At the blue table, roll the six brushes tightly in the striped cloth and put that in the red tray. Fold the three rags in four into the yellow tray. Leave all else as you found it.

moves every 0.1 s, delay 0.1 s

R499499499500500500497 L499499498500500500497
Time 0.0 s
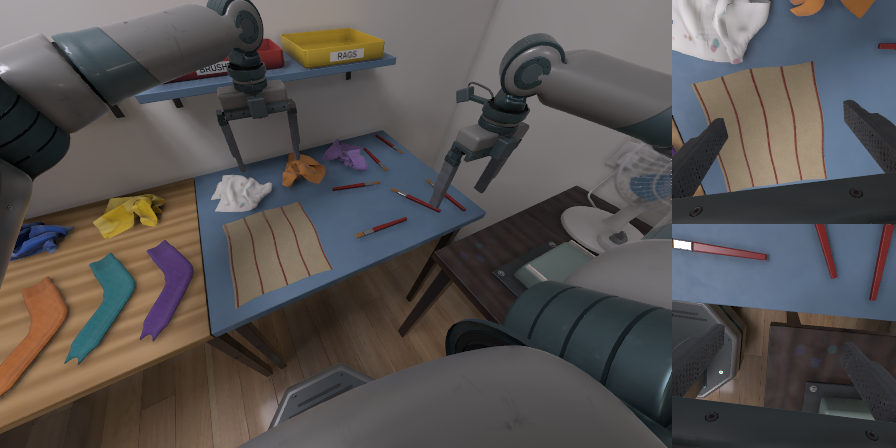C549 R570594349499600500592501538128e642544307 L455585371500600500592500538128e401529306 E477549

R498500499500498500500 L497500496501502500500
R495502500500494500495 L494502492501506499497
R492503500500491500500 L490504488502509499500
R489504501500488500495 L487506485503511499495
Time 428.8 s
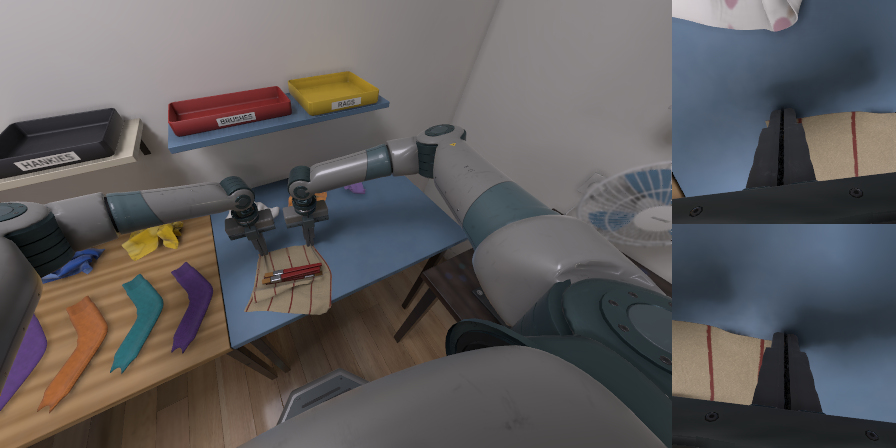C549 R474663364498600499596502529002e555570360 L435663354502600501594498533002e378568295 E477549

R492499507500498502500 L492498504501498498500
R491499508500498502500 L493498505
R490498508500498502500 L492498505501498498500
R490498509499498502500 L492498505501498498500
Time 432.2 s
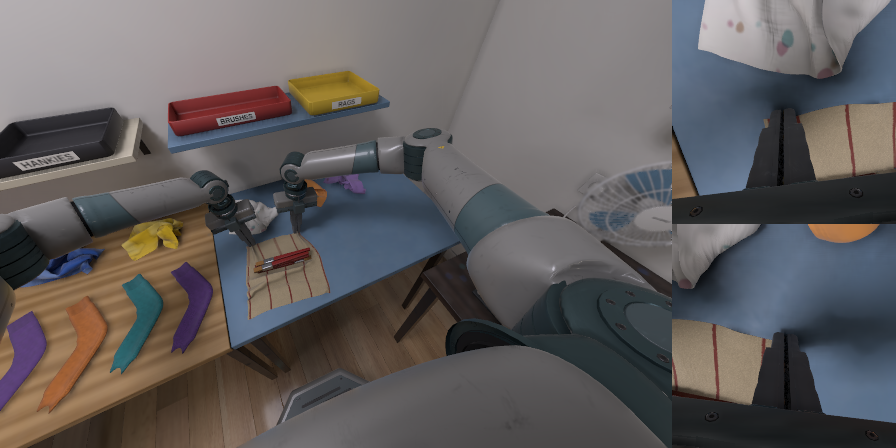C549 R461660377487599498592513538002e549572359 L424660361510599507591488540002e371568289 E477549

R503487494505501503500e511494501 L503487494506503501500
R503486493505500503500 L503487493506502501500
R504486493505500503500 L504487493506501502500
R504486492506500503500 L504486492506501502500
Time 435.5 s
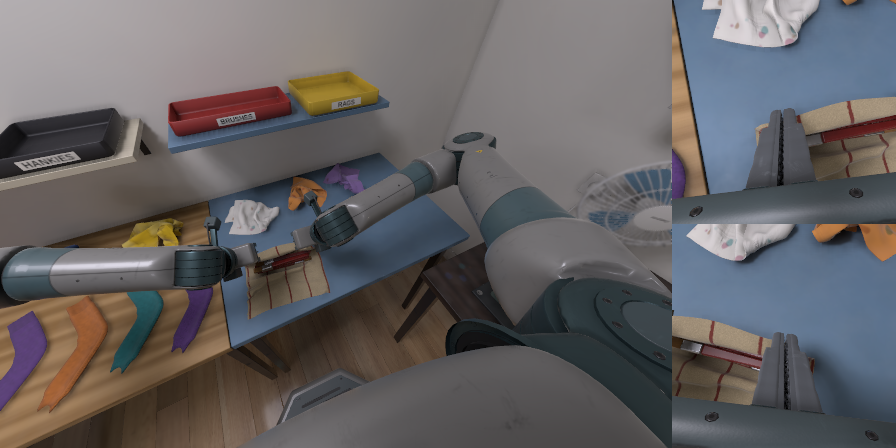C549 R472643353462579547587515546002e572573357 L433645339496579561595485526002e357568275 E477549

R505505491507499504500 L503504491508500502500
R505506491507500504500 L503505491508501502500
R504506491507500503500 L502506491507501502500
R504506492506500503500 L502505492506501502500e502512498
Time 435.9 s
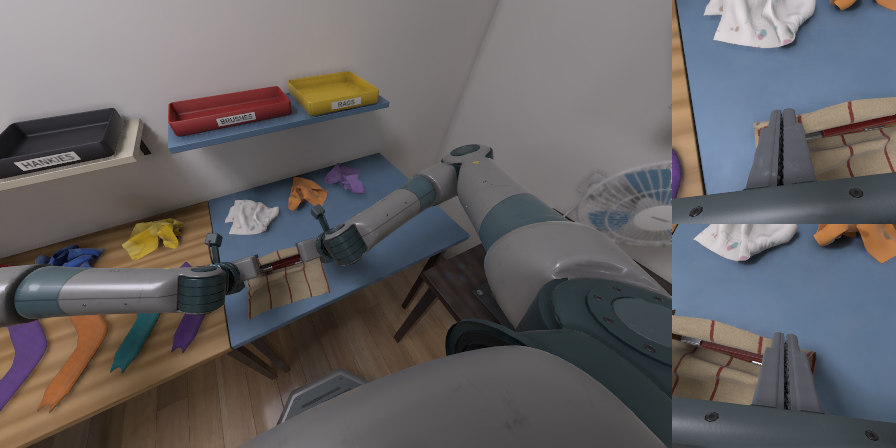C549 R473646350457573553586515548002e574580355 L434646336495573568596485523002e357575273 E477549

R503504494505500502500 L501503494505500502500
R503502496 L501502496
L501500497
hold
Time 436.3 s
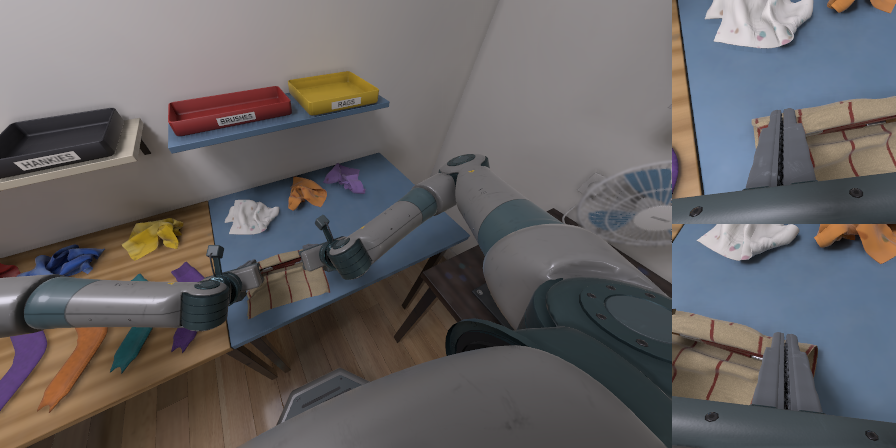C549 R474647348455569557586515549002e574585354 L434648334494569572596485522002e358579273 E477549

R501499499500500500500
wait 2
R501500499502499501500 L500500498502500501500
R502501498504499502500 L500501497504501501500
R503502496506499503500 L500502495506501502500
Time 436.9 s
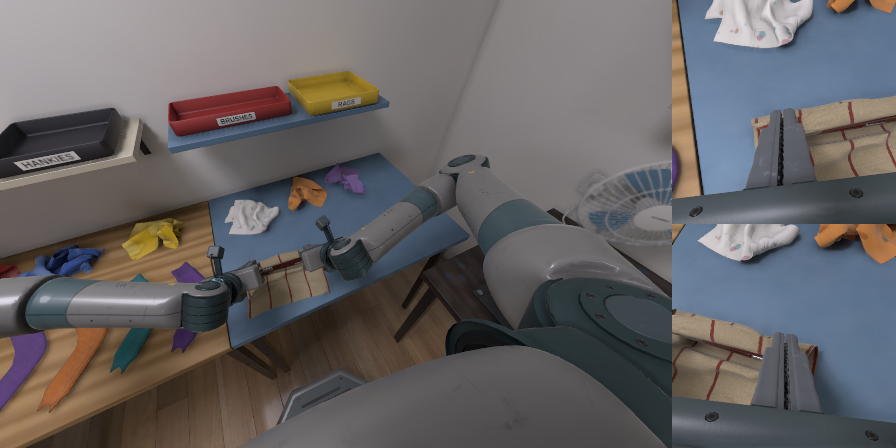C549 R474647348455569557585515550002e575585354 L435648334494569572596485522002e358580273 E477549

R503502495507499503500e502512495 L500502495508501502500
R503502495508499504500e502512495 L501502494509501503500
R503502495508499504500e503512494 L501502495508501503500
R503501496507499503500 L501502495507501502500
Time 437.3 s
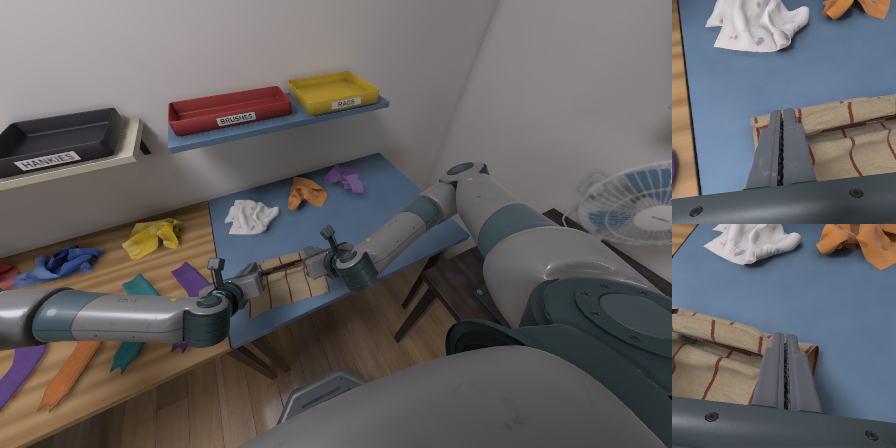C549 R475648347451562561584515552002e576590352 L435649332494562578597485519002e358585271 E477549

R503501497505500502500 L500501496506501502500
R502500498503500502500
hold
L499499499
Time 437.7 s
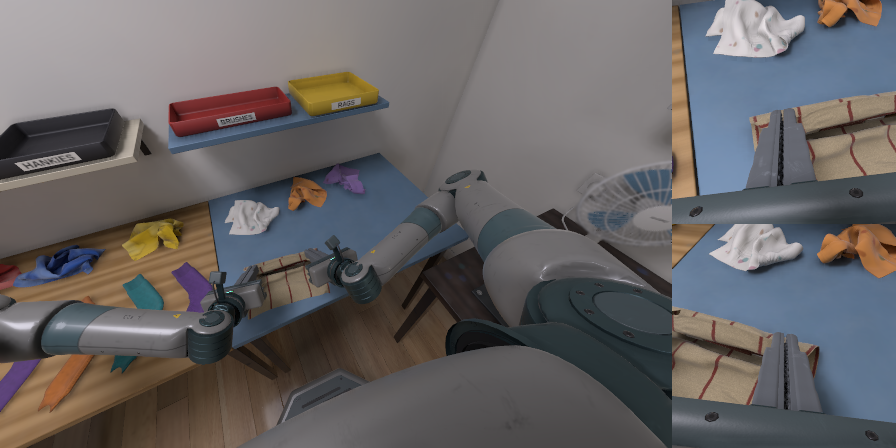C549 R475649346448556565583514554002e577594350 L436650331494556583598486517002e359589269 E477549

hold
hold
R501500500500500499514
hold
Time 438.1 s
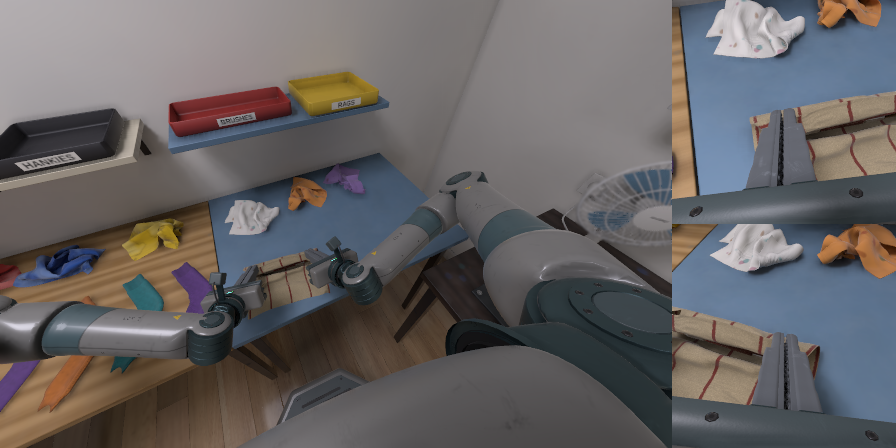C549 R475649346448555565583515554002e577594350 L436650331494555583598486517002e359589269 E477549

hold
hold
R501498498499501500500
R502498496497501499500
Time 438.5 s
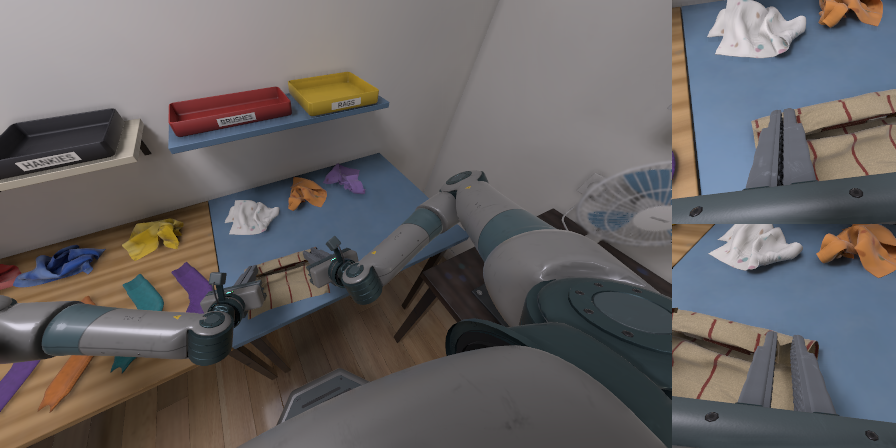C549 R476650346448556565583514554016e577594350 L435650331493556583598486517002e359589269 E477549

R504498493494501497500
R506497491490500495500
R507496490487500494503
R507496490486501493500e499476510
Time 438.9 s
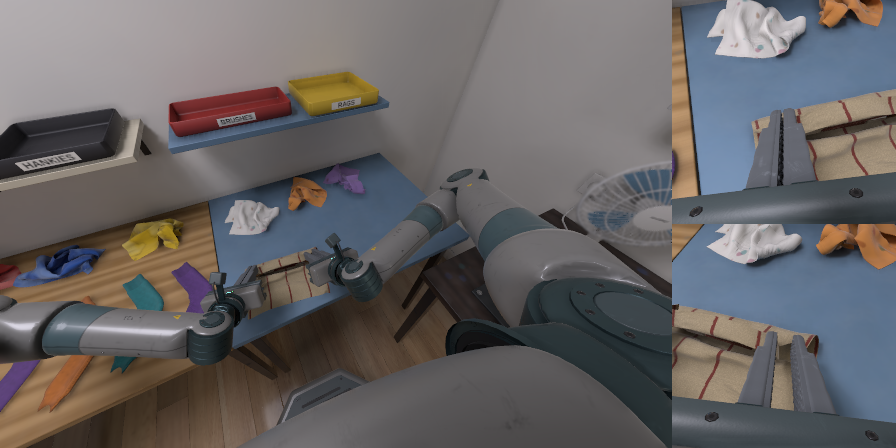C549 R477649344451562561584515553016e577592351 L435650331493556583598486517002e359589269 E477549

R507495492485501493500e499472510
R508492495484501492500
R509489497482500492500
R510487498482500491500
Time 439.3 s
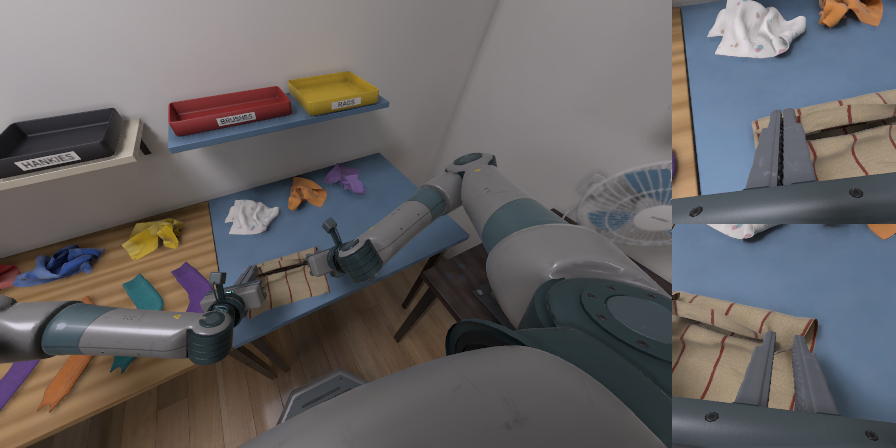C549 R479647341457576549586517549019e578582354 L435650331493556583598486517002e359589269 E477549

R510487499483500492500
R509488499485501493500
R507491499488501495500
hold
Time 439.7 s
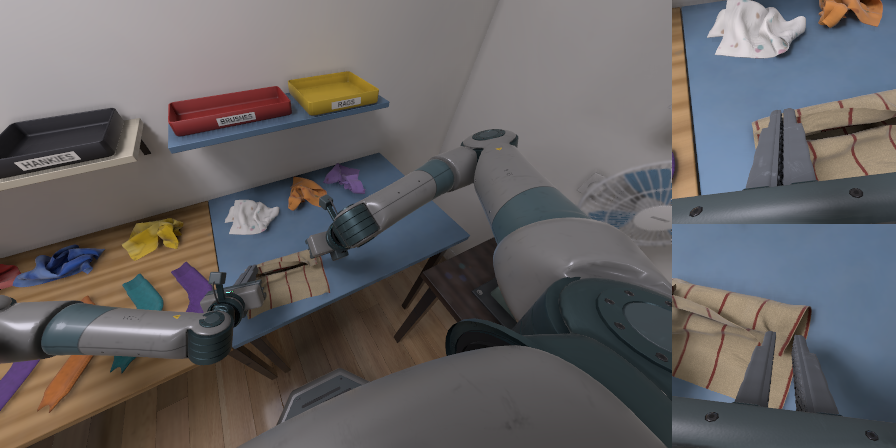C549 R483643341465588532588519545019e581570356 L435649331493556583598486517002e359589269 E477549

hold
hold
hold
L500499499500500500514
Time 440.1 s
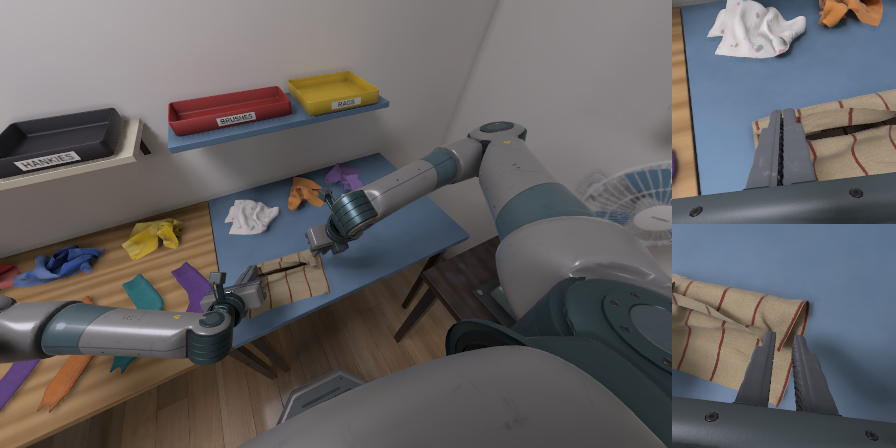C549 R484642341467591526588519543019e582567356 L435649331493556583598486517002e359589269 E477549

hold
hold
hold
L501499498499500499500
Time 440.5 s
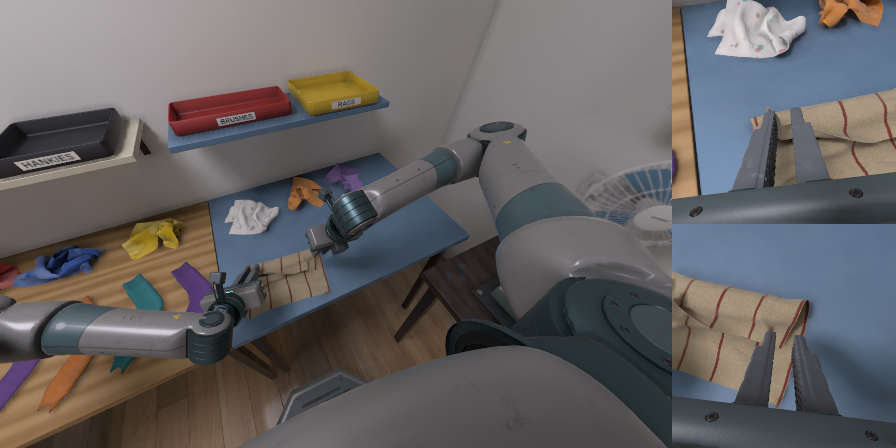C549 R484642341467591526588519543019e582567356 L435649331493556583598486517016e359589269 E477549

L501499495497500499500
L502498492493499498500
L503497488490499497500e497485505
L503497486487499495503e496479505
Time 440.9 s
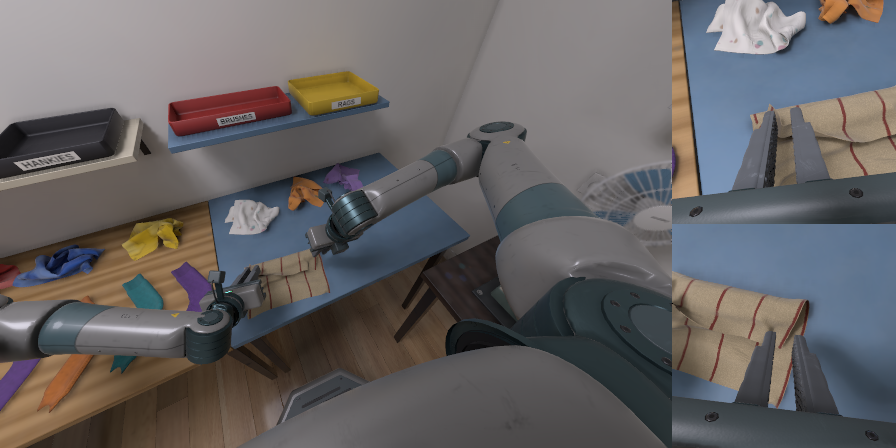C549 R484642341467591526588519543019e582567356 L436649330494559581597486518016e358588269 E477549

L502497486485499495500
L500495489484499494500
L498492491483500494500
L495489492482500494500
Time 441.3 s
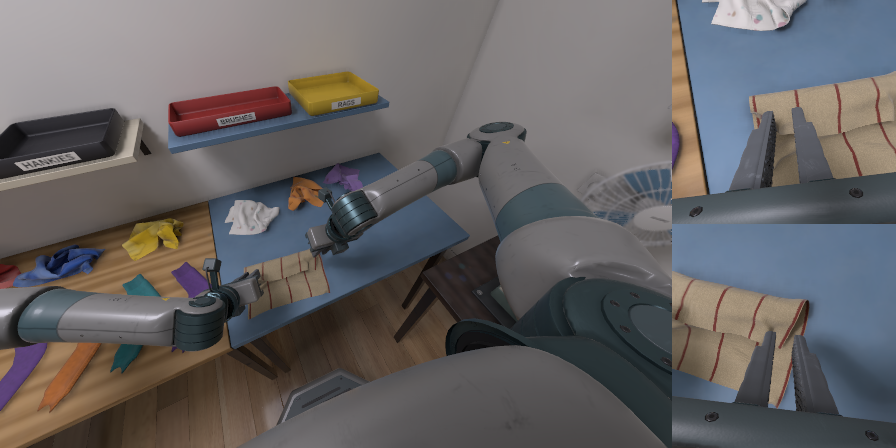C549 R484642341467591526588519543019e582567356 L436649325497572569596483522019e357581270 E477549

L494487493481500494500e487458497
L494486493482499494500e490458498
L494487493484499494500e492464496
L496490495488499495500e493476495
